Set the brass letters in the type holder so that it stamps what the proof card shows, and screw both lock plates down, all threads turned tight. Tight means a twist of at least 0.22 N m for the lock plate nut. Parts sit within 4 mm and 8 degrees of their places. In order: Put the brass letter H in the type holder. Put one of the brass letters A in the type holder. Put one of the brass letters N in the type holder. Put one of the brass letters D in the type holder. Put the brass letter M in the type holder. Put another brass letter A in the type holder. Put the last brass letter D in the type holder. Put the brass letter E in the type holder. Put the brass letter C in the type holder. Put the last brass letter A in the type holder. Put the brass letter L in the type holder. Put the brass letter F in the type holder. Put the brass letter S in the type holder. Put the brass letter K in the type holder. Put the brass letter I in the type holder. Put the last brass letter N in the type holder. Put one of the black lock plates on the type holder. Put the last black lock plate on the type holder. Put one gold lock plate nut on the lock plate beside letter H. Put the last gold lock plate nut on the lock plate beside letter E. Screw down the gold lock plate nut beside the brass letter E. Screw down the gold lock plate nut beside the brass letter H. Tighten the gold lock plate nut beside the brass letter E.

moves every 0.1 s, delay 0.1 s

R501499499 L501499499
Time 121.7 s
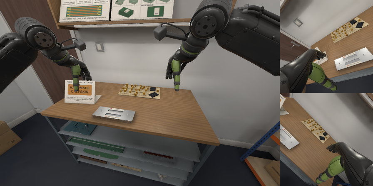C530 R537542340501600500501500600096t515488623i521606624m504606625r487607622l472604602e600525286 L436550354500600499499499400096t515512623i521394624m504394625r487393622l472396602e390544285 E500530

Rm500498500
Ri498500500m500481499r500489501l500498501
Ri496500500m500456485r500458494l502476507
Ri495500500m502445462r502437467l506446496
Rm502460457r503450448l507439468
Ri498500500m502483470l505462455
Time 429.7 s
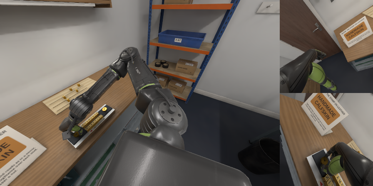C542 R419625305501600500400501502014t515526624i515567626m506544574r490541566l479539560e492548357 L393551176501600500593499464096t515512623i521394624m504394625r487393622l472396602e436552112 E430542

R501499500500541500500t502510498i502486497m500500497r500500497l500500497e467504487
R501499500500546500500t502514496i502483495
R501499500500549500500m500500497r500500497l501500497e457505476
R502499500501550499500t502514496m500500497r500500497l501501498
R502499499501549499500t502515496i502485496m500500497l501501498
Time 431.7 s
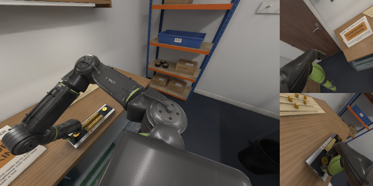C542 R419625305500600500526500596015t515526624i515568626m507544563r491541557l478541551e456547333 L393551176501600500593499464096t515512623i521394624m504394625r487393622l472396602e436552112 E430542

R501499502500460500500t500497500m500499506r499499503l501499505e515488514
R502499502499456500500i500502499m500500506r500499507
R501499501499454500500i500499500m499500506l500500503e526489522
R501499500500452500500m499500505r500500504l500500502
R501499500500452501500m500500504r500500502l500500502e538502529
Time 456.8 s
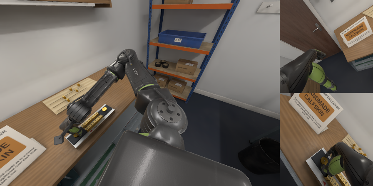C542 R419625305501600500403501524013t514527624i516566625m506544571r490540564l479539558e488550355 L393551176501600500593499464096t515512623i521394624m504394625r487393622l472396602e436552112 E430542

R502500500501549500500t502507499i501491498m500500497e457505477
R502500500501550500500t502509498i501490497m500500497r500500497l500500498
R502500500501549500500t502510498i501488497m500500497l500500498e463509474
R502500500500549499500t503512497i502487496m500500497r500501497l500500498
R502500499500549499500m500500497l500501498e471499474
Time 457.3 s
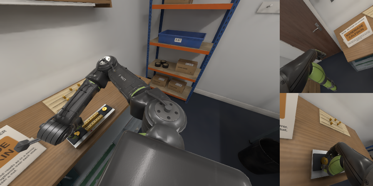C542 R419625305500600500459500591012t514528624i515565625m506544567r490540559l479540554e468554344 L393551176501600500593499464096t515512623i521394624m504394625r487393622l472396602e436552112 E430542

R502500499500547499500r500501498e473483472
R501500499500539500500t502511497m500501498r500501498l500501499e481481478
R501499499500528500500e489490486
R501499500500515500500
Rr499502499l500501499
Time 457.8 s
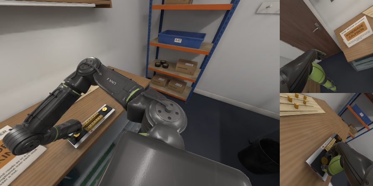C542 R419626305500600500534500594012t515529623i516566625m506545563r490542556l478541552e456550333 L393552176501600500593499464096t515512623i521394624m504394625r487393622l472396602e436552112 E430542

hold
hold
R501499500500496500500t501505499i500493499r500499500e500495499
R501499500500491500500t500499500i500499500l500499501
R501499500500483500500t500498500i500502500
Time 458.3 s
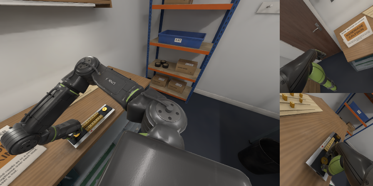C542 R419625305500600500534500594013t515528624i516567625m506545563r490542556l478542551e456549332 L393551176501600500593499464096t515512623i521394624m504394625r487393622l472396602e436552112 E430542

R501499501500476500500t500496500i501503500
R501498501500468500500
R501498501499460500500e516488515
R501499501499455500500t500499500
R501499501500454501500t499499500m500499503r500499502l501500502e525489521
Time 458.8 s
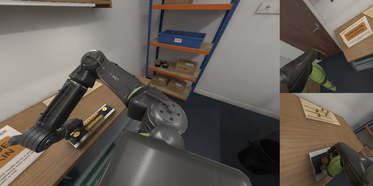C542 R419625305501600500476501597018t515524624i516570626m506545563r490542556l478541551e461545337 L393552176501600500593499464096t515512623i521394624m504394625r487393622l472396602e436552112 E430542

R501499501500453501500t500498501i499501500m500499507r500499506l501499504
R501499501500452500500i499502500m500498507l501499503
R501499501499452500500t500498501i499502500m500500506l501498503e544509529
R501499501499452500500t500499500m500500505r500500502l501498503e548516529
R502500501500452501500r500500502
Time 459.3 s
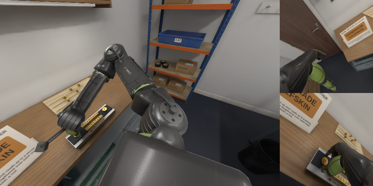C542 R419625305502600500409502541021t515522625i515572626m506543571r490541562l479539556e479543350 L393551176501600500593499464096t515512623i521394624m504394625r487393622l472396602e436552112 E430542

R501499502499454501500r500500502
R500499502499463500500r500500502l500500501e521497507
R499499501499473501500r500500502e512502504
R499500500499486501500l500501501
Rr500500501
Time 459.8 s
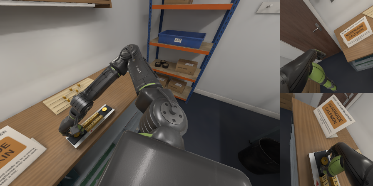C542 R419626305501600501403501474021t515522624i515572626m506543574r490541565l479538558e494545357 L393552176501600500593499464096t515512623i521394624m504394625r487393622l472396602e436552112 E430542

R501499501500499500500l500501501
R501499501500500500500
hold
hold
R501499500500501500500t500505500i500495500e503505502
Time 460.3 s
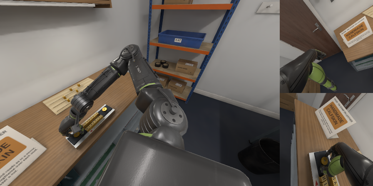C542 R419626305501600501404501473021t515522624i515572626m506543574r490541566l478539559e494545357 L393552176501600500593499464096t515512623i521394624m504394625r487393622l472396602e436552112 E430542

R501499500500503500500e504508503
R501499500500503500500i500495500e501508501
R501499500500504500500t500504500i500494500e502506502
R501499501500508500500t500504500i500494500
R501500500500513500500t500501500i500497499
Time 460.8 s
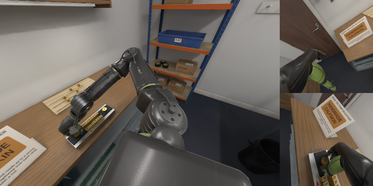C542 R419626305501600501402501479014t515527624i515567626m506543574r490541566l478539559e495548358 L393551176501600500593499464096t515512623i521394624m504394625r487393622l472396602e436552112 E430542

R502500500500524500500t501506499i501493498m500500499r500500499l501500499
R502500501500535500500t502511497i502488496m500500497r500500497l501500497
R501500500500543500500t502514496i502484495e469506489
R501500500500550500500m500500497r500500497l501500497
R501500500500552500500i501484495m500500497r500500497l501500498e454507477
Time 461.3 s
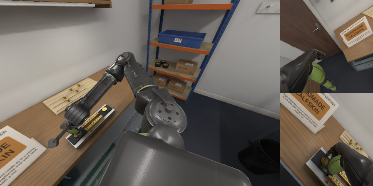C542 R419626305501600500408501538012t515528624i516566625m506543571r490540563l479539557e488553356 L393552176501600500593499464096t515512623i521394624m504394625r487393622l472396602e436552112 E430542

R501499500500553500500m500500497l500500498e453503472
R501499500501553499500t502514496i502485496m500500497r500500497l500500498
R501499500501553499500e463507472
R502500499500552499500m500500497r500501497l500501498e468497472
R502500499500550499500e471482470
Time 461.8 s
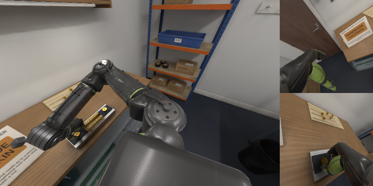C542 R419626305500600500482500598012t515528624i515566625m507543567r490540559l479539554e465556343 L393552176501600500593499464096t515512623i521394624m504394625r487393622l472396602e436552112 E430542

R502499499500541499500e479479475
R502499499500530500500m500501498r500501498l500501499e487485483 Le500500500
R501499500500516500500
hold
R502499500499501500500m500501499r499501499l500501499
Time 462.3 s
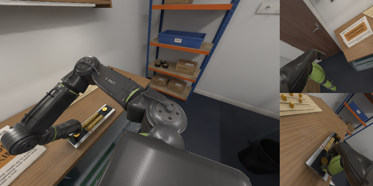C542 R419626305500600501537499593012t515528624i515566626m507544563r490542556l478541552e456548332 L394552176501600500593499464096t515512623i521394624m504394625r487393622l472396602e436552112 E430542

hold
R501499500500499500500t501510498i501488497r500501500
R501499500500496500500t500503499i500496499r501500500
R501499500500491500500t500499500i500501500m500499501l500499501
R501498500500482500500t500497500i501503500r500499500e503492502
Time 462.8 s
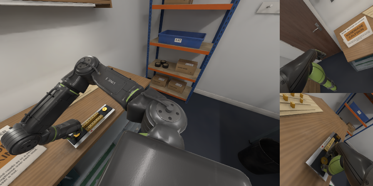C542 R419626305500600500534500594014t516527624i515567626m507545563r490543556l478542551e456548332 L393552176501600500593499464096t515512623i521394624m504394625r487393622l472396602e436552112 E430542

R501498500500473500500t500495500i501505500
R501499501500463500500t499495500i500505499m500499505r500499504l500500501
R501499502499455500500i500503500m500499507l501498505e519487517
R501499502499450500500t500498500m500499507r500499507
R501499501500448501500m500500505l501499502e531489525
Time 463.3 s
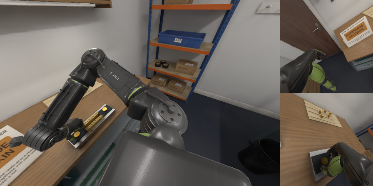C542 R419625305501600500469500595021t515522624i516573625m507543569r491541560l478540555e461543337 L393552176501600500593499464096t515512623i521394624m504394625r487393622l472396602e436552112 E430542

R502499500500447501500i499499500m500501504r499499504l500500502e539498530
R501499500499446500500e548513534
R501499501499446500500r500500502l501499502
R501499502499449501500l501500502
R501499501499458501500e534507515
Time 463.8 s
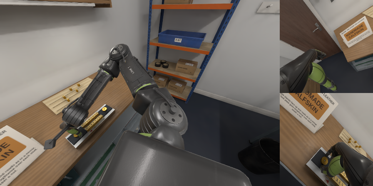C542 R419625305502600500403502524022t515522624i515572626m507544574r490540565l479539558e483544352 L393551176501600500593499464096t515512623i521394624m504394625r487393622l472396602e436552112 E430542

R500499501499469501500e522511509
R500500501500483501500l500500501
hold
hold
hold
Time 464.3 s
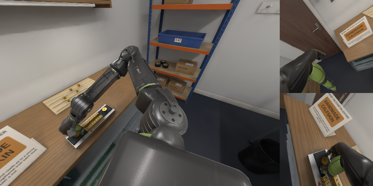C542 R419626305501600501401501486022t515521624i515572626m507544574r490540566l479539560e494546357 L393552176501600500593499464096t515512623i521394624m504394625r487393622l472396602e436552112 E430542

R500499501499502500500t500504501i500494500
R500499501499503500500
R501499500500504500500t500504500i500494500
R501499500500504500500t500506500i500498500
R501499500500507500500t500506500
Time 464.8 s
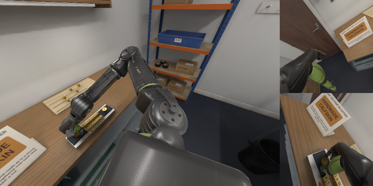C542 R419626305501600500400501490016t515525625i515568626m507544574r490540566l479539560e494547357 L393552176501600500593499464096t515512623i521394624m504394625r487393622l472396602e436552112 E430542

R501499500500512500500t500502499i501495499
R501500500500522500500t501507498i502489498m500500499r500500499l500500499
R501500500500533500500t501512496i502484495m500500497r500500497l500500497
R501500500500541500500t502514496i502484495l501500497e467506486
R501500500500546500500m500500497r500500497
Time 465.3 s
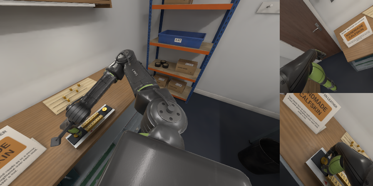C542 R419626305501600500405501532012t514528624i515565625m507544572r490540564l479539558e488550356 L393552176501600500593499464096t515512623i521394624m504394625r487393622l472396602e436552112 E430542

R502499500500549500500m500500497r500500497l501501497e457506476
R502499500501550500500m500500497
R502500500501549499500t505513497m500500497r500500497l500500498e462509473
R502500499500547499500t507513497m500500497r500500497l500500498 Le501499499
R502500499500536499500
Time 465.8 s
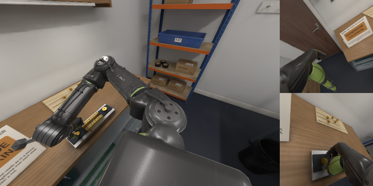C542 R419624305500600500467500594011t511528624i516565625m507544567r491540560l479540554e468552344 L393551176501600500593499464096t515512623i521394624m504394625r487393622l472396602e435551112 E430542

R502500501500488500500t509512497i501487496m500500497r499501498l500501498
R502503501t502506499i501491498
Rt500507498i502490497m500501498l500501499
Rt498508498i502489497r500501499l500501499
hold
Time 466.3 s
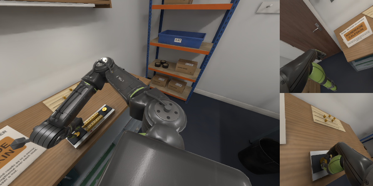C542 R418624306499600500465499594005t518533623i516561624m507545564r490541557l479541552e466554343 L393552176501600500593499464096t515512623i521394624m504394625r487393622l472396602e435552112 E430542

Ri501490497
Rt498502499i501497499m500500502r500500502l500499501
Rt497493500i500507500m499499506r500499504l501499503
Rt497488501i499512501m499499509r500499508l500499505
R501502501499498500500t497486501i499514501m500499504r500499507l500499504
R503498504499495499500t498485502m500500502
